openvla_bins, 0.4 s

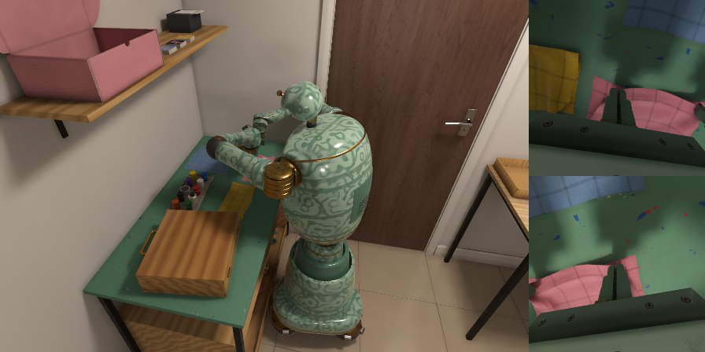R -51 -126 1719, -15 75 64, 26 -60 76, 2. L -94 -32 1593, -14 76 64, 25 -59 76, 3. Base. Camera 1750, -2 -80 -60

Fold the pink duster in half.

126 129 130 128 127 130 0 126 130 130 129 127 130 12 128 128 128
